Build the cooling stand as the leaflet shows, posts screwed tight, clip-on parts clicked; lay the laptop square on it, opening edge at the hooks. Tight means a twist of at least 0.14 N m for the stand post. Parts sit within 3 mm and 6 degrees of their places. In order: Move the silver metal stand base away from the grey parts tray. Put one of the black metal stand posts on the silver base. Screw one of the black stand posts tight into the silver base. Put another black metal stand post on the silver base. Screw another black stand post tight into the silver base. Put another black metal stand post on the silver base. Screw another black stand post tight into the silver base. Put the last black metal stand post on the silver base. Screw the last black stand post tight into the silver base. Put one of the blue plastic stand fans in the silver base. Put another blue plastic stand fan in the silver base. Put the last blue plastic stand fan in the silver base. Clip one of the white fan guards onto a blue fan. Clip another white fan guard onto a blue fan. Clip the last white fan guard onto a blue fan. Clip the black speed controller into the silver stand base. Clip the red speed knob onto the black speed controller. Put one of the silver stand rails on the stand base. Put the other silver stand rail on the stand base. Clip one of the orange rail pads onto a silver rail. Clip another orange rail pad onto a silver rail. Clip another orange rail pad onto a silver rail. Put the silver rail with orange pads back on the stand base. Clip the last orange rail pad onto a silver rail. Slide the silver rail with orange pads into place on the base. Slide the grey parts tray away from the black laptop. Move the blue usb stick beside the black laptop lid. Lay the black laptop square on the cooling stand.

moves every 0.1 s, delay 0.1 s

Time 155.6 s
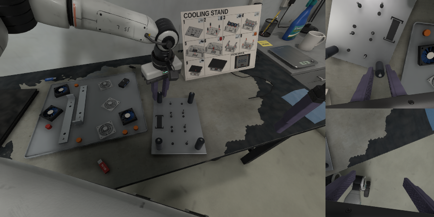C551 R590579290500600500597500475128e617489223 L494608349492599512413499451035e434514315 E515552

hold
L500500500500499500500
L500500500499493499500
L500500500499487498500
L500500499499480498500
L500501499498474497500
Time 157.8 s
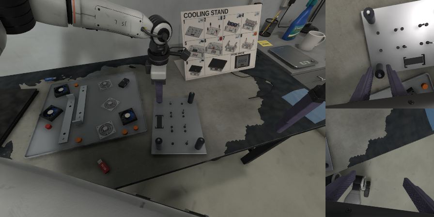C551 R590579290500600500597500475128e617489223 L495608349500600500499500400032e434515315 E515552

hold
hold
L500500500500504500500
L500500500500524500500
L500500500500545500500
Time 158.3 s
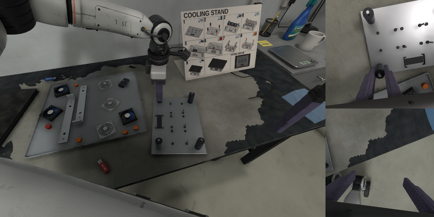C551 R590579290500600500597500475128e617489223 L495608349499600500491500400022e433515315 E515552

L500500500500554500500
L500500500500555500500
L500500500500556500500
L500500500500556500500
L500500500500555500500e498505501
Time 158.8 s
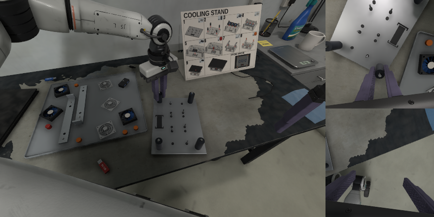C551 R590579290500600500597500475128e617489223 L495608349499600500410500457022e431520316 E515552

L500500500500556500500
L500500500500556500500
L500500500499556500500
L501500500499556500500e501504501
L501500500500555500500
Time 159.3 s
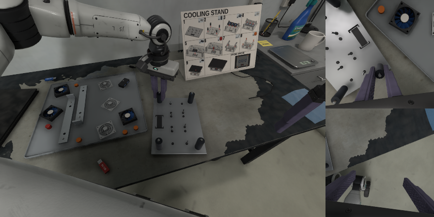C551 R590579290500600500597500475128e617489223 L495608349500600500420500560022e429523316 E515552

L501500500500555500500
L501500500499556500500
L501500500500556501500
L501500500500556501500
L501501500500556501500e501502500
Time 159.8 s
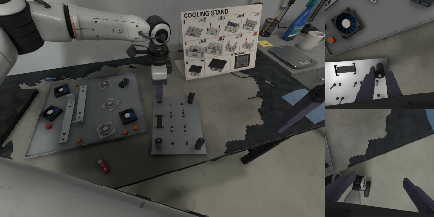C551 R590579290500600500597500475128e617489223 L494608349500600500514500599022e428526316 E515552

L501501500500556501500
L501501499500556501500
L501501499500556500500
L501501499500556500500
L501501499500555501500e501501500
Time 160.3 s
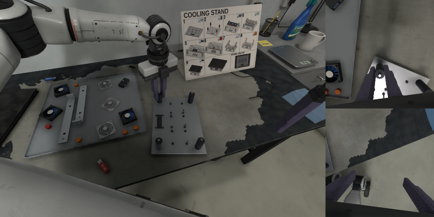C551 R590579290500600500597500475128e617489223 L495608349500600500594500534022e428528316 E515552

L501501499500555500500
L500501499500556500500
L500501499500556500500
L500501499500552500500
L500501499500532500500
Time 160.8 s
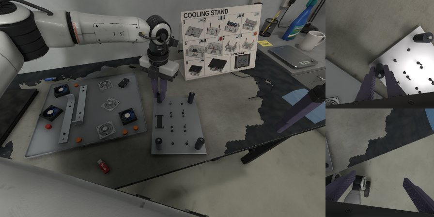C551 R590579290500600500597500475128e617489223 L495609349500600500575500434022e428530317 E515552

L500501499500511500500
hold
hold
L500501499500499500512
hold
hold
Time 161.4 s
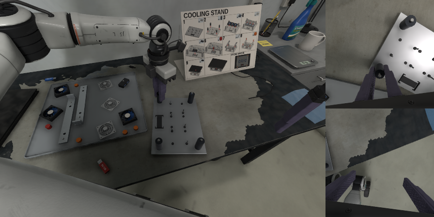C551 R590579290500600500597500475128e617489223 L495609349500600500562500421022e428530317 E515552

hold
L499500501500496500500
L499499501500475500500e501496500
L500499500500453500500
L501500500500445500500
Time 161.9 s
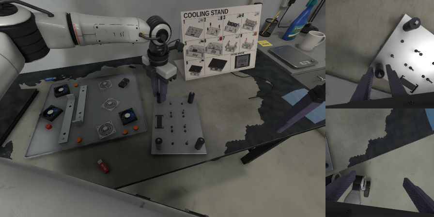C551 R590579290500600500597500475128e617489223 L495608349500600500581500441034e428529317 E515552

L500500500500443500500
L500500500500442500500e502494500
L500500500500443500500
L500500500500443500500
L500501499500443500500
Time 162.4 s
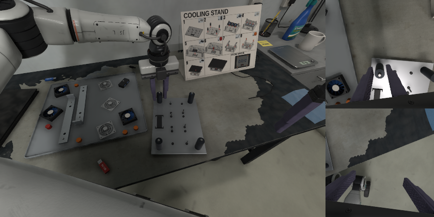C551 R590579290500600500597500475128e617489223 L495609349500600500589500545034e429527316 E515552

L500500500500443500500
L500500500500443500500e501493499
L500500500501443500500
L500499500500443500500
L500500500500442500500
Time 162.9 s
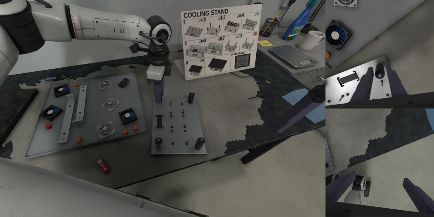C551 R590579290500600500597500475128e617489223 L495609349500600500500500600034e429524316 E515552

L500500501500442500500
L500500500500443500500
L500500500500443500500
L500500500501443500500e503491499
L500500500501443500500
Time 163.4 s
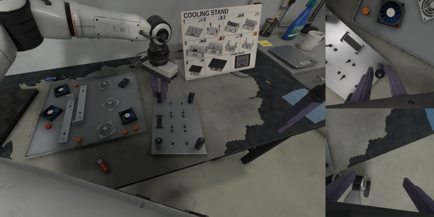C551 R590579290500600500597500475128e617489223 L495609349500600500410500544034e430522316 E515552

L500499500500443500500
L500500500500443500500
L500500500500443500500
L501500499500443500500
L500500500500442500500e504490498
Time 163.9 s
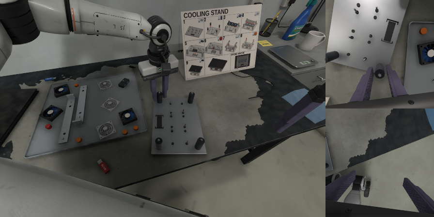C551 R590579290500600500597500475128e617489223 L495609349500600500420500440034e431519315 E515552

L500500500500442500500
L500500500500443500500
L500500500500447500500
L500499500500468500500
L500500500500489500500
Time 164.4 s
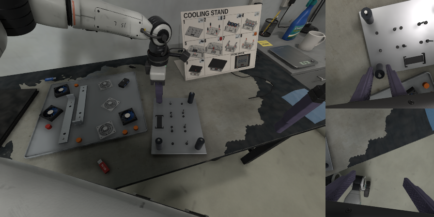C551 R590579290500600500597500475128e617489223 L495609349500600500511500401034e433515315 E515552

hold
hold
L500500500500501500466
hold
hold
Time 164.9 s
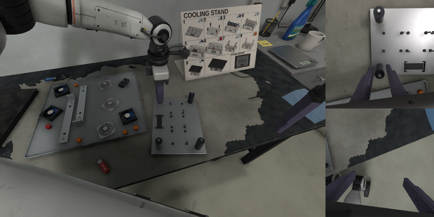C551 R590579290500600500597500475128e617489223 L495609349500600500514500401034e433515315 E515552

hold
hold
hold
L500500500500504500500
L500500500500524500500
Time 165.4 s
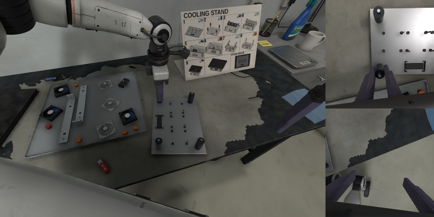C551 R590579290500600500597500475128e617489223 L495609349500600500513500401022e433515315 E515552

L500500500500546500500
L500500500500556500500
L500500500500557500500
L500500500500557500500
L500500500500557500500e499504501
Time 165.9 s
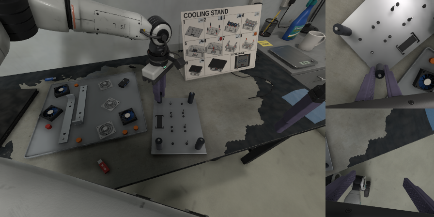C551 R590579290500600500597500475128e617489223 L495609349500600500430500429022e431519315 E515552

L500500500500558500500
L500500500500558500500
L500500500500557500500
L500500500500557500500
L500500500500557500500
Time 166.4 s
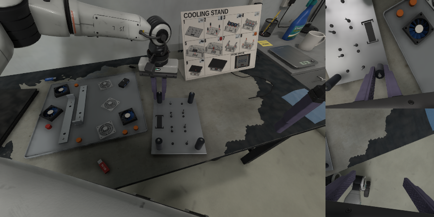C551 R590579290500600500597500475128e617489223 L495609349500600500405500531022e430522316 E515552

L501500500500558500500
L501500500500558500500e500501500
L501500500500557500500
L501500500500557500500
L501500500500558500500
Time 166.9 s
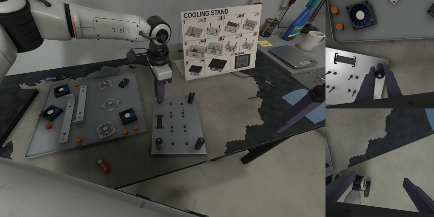C551 R590579290500600500597500475128e617489223 L494609349500600500486500599022e429525316 E515552

L501500500500558500500
L501500500500557500500
L501500499500557500500
L501500499500558500500e500501500
L501500499500558500500
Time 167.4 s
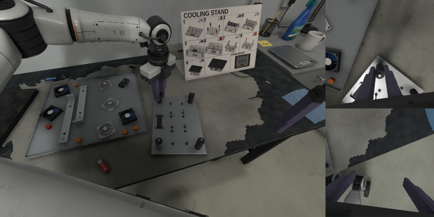C551 R590579290500600500597500475128e617489223 L495609349500600500582500557022e429527316 E515552

L501500499500557500500
L501500499500557500500
L500500499500558500500
L500500499500558500500
L500500499500553500500e500499500
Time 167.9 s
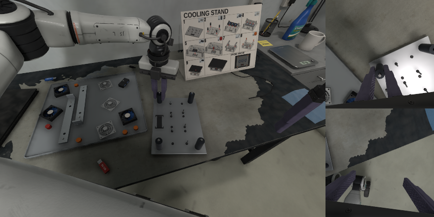C551 R590579290500600500597500475128e617489223 L495609349500600500587500451022e428529317 E515552

L500500499500533500500
hold
hold
hold
L500500499500500500512
hold
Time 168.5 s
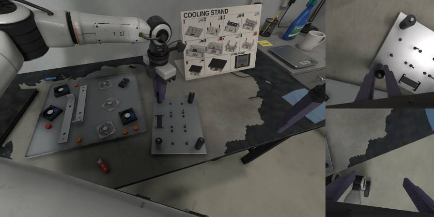C551 R590579290500600500597500475128e617489223 L495609349500600500561500421022e428529316 E515552

hold
hold
L500500501500486500500
L500500501500463500500
L500500500500448500500
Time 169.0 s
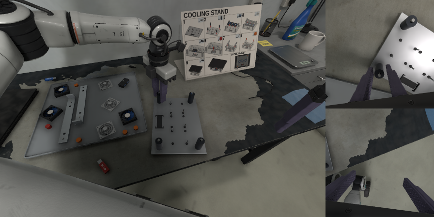C551 R590579290500600500597500475128e617489223 L495609349500600500573500432034e428529317 E515552

L500500500500443500500
L500500500500443500500
L500500500500443500500e502495500
L500500500500442500500
L500500500500442500500
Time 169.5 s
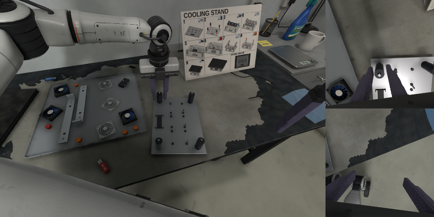C551 R590579290500600500597500475128e617489223 L495609349499600500594501534034e429527317 E515552

L500501500500443500500
L500500500500443500500
L500500500501443500500e500494499
L500500500501443500500
L500499500500443500500
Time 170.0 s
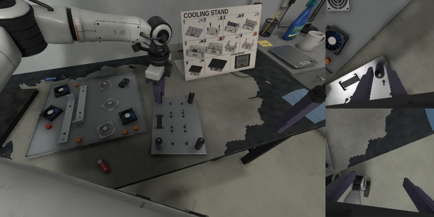C551 R590579290500600500597500475128e617489223 L495609349499600500512500599034e429525316 E515552

L500500500500443499500
L500500500500443500500e501494499
L499500500500442500500
L500500500501442500500
L500500500500443500500
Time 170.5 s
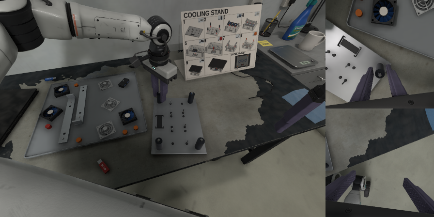C551 R590579290500600500597500475128e617489223 L495609349500600500416500555034e430523316 E515552

L500500500500443500500e503492499
L500500500500443500500
L500500500500443500500
L500500500500443500500
L500499500500443500500
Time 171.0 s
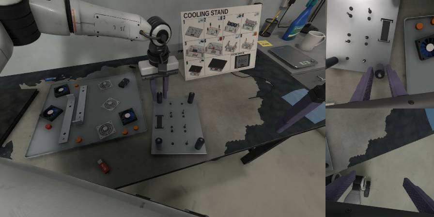C551 R590579290500600500597500475128e617489223 L495609349500600500414500450034e431519316 E515552

L500500500500443500500
L500500500500443500500e506492499
L500500500500443501500
L500499500500456500500
L500500500500479500500
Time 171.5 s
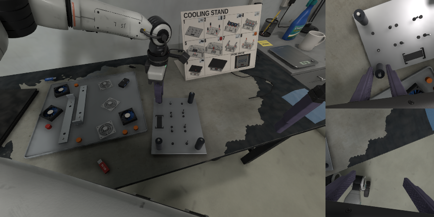C551 R590579290500600500597500475128e617489223 L495609349500600500503500400034e433515315 E515552

hold
hold
hold
L500500500500500500466
hold
hold
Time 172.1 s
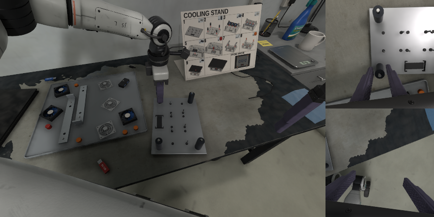C551 R590579290500600500597500475128e617489223 L495609349500600500514500401034e433515315 E515552

hold
hold
hold
L500500500500514500500
L500500500500537500500
L500500500500552500500
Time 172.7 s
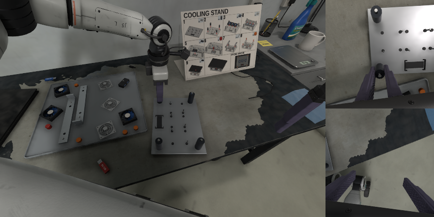C551 R590579290500600500597500475128e617489223 L495609349500600500497500400022e433516315 E515552

L500500500500557500500
L500500500500557500500e497505501
L500500500500557500500
L500500500500557500500
L500500500500557500500
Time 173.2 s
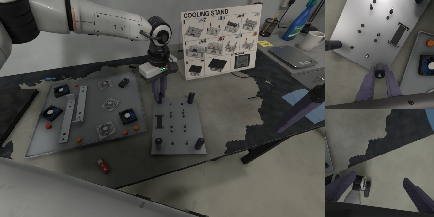C551 R590579290500600500597500475128e617489223 L495609349500600500410500457022e431520316 E515552

L500500500500558500500
L500500500500558500500
L500500500500557500500e501503501
L500500500500557500500
L500500500500557500500
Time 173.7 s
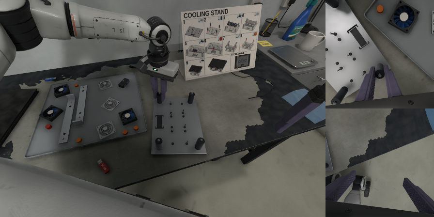C551 R590579290500600500597500475128e617489223 L495609349500600500421500561022e429523316 E515552

L500500500500557501500
L501500500500558501500
L501500500500558501500
L500500500500557500500e501503501
L500500500500557500500
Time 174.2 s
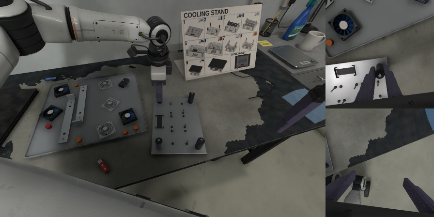C551 R590579290500600500597500475128e617489223 L495609349500600500520500598022e429526316 E515552

L501500500500558501500
L501500500500558501500
L501500500500557500500
L500500499500557500500e500500500
L500500499500557500500
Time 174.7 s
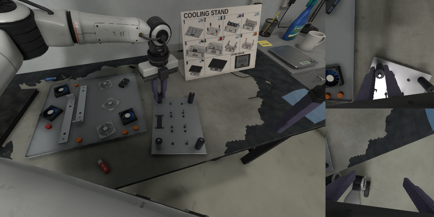C551 R590579290500600500597500475128e617489223 L495609349500600500597500526022e428528316 E515552

L500500499500557500500
L500500499500558500500
L500500499500558500500
L500500500500544500500
L500500500500520500500
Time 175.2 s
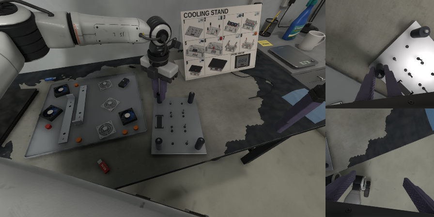C551 R590579290500600500597500475128e617489223 L495609349500600500568500427022e428530317 E515552

L500500500500505500500
hold
hold
L500500500500500500511
hold
hold
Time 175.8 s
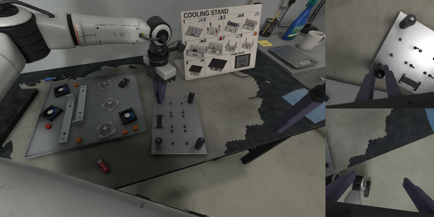C551 R590579290500600500597500475128e617489223 L495609349500600500561500420024e428530317 E515552

hold
L500500500500486500500
L500500500500463500500e502494500
L500500500500448500500
L500500500500443500500
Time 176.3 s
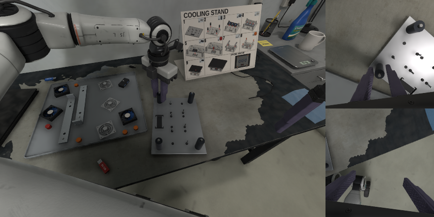C551 R590579290500600500597500475128e617489223 L495609349500600500586500448033e428528317 E515552

L500501499500443500500
L500500500501443500500
L500499500500443500500
L500500500500443500500
L500500500500443500500e500494499
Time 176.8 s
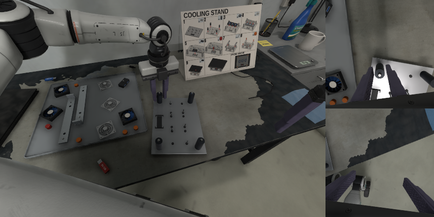C551 R590579290500600500597500475128e617489223 L495609349500600500585500553033e429528317 E515552

L500500500500443500500
L500500500500442500500
L500500500501442500500
L500500500501443500500
L500500500500443500500e501493499
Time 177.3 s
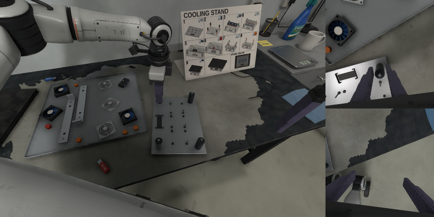C551 R590579290500600500597500475128e617489223 L495609349499600500490500599033e429525316 E515552

L500500500500443499500
L500500500500443500500
L500500500500443500500
L500500500500443500500
L500500500500442500500e503493499
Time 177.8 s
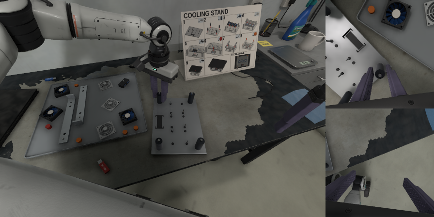C551 R590579290500600500597500475128e617489223 L495609349500600500407500536033e430523316 E515552

L500500500501442500500
L500499500500443500500
L500500500500443500500
L500500500500443500500
L500500500500443500500e505491499
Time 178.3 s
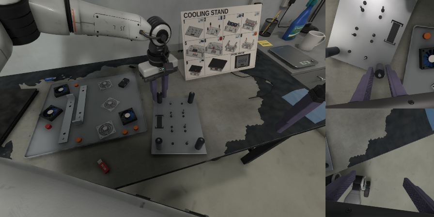C551 R590579290500600500597500475128e617489223 L495609349500600500427500432033e431519315 E515552

L500500500500443500500
L500500500500443500500
L500500500500456500500
L500500500500479500500
hold
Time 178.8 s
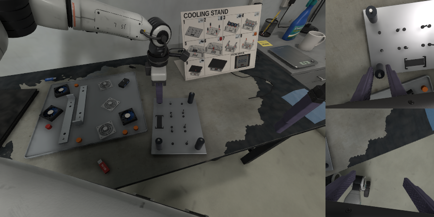C551 R590579290500600500597500475128e617489223 L495609349500600500512500401033e433516315 E515552

hold
L500500500500501500466
hold
hold
hold
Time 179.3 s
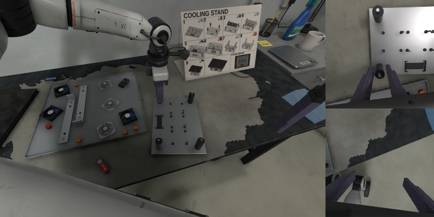C551 R590579290500600500597500475128e617489223 L495609349500600500513500401032e433516315 E515552

hold
hold
L500500500500504500500
L500500500500524500500
L500500500500546500500
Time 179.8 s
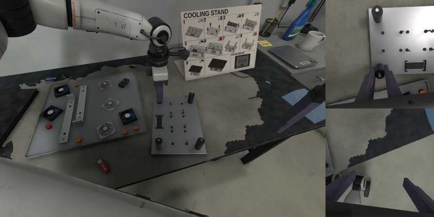C551 R590579290500600500597500475128e617489223 L495609349500600500505500400022e432516315 E515552

L500500500500556500500
L500500500500557501500
L500500500500557501500
L500500500500557500500
L500500500500558500500e498503500
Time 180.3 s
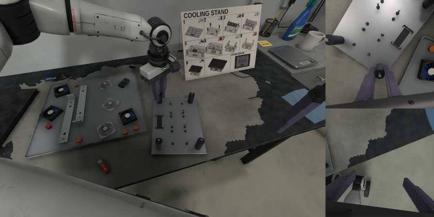C551 R590579290500600500597500475128e617489223 L495609349500600500415500447022e430521316 E515552

L500500500500558500500
L500500500500557500500
L500500500500557500500
L500500500500557500500
L500500500500557500500
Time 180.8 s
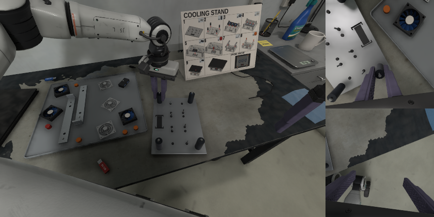C551 R590579290500600500597500475128e617489223 L495609349500600500415500553022e429524316 E515552

L500500500500558500500e499502500
L501500500500558500500
L501500500500557500500
L501500500500557500500
L501500500500557500500
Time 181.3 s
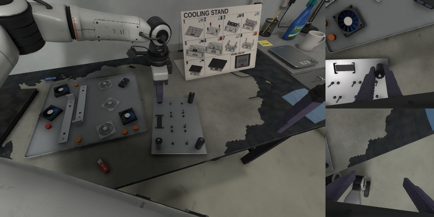C551 R590579290500600500597500475128e617489223 L495609349500600500509500600022e429526316 E515552

L500500500500557500500
L500500500500558500500e499501500
L501500500500558500500
L501500499500557500500
L500500499500557500500
